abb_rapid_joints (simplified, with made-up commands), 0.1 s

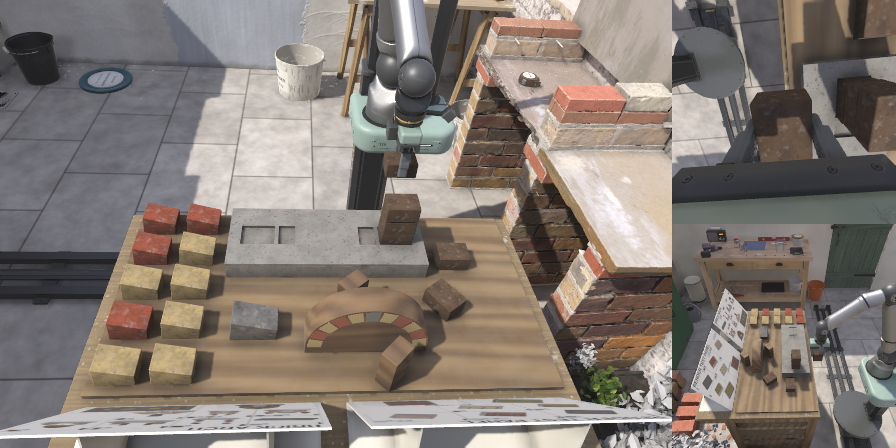R joints 50 14 50 119 -13 53 -83, 447 -39 178, 1 1 -100, 100 0 1, 56. Torso joints 496. Base. Camera 1343 -287 858, -71 8 -70, 5 100 7
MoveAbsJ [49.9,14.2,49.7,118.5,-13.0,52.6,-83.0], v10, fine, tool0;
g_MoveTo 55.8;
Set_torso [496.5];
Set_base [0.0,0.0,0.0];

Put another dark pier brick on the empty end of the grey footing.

MoveAbsJ [57.0,14.5,48.8,116.6,-13.0,54.2,-91.3], v400, fine, tool0;
g_MoveTo 45.7;
Set_base [-0.1,0.0,0.0];
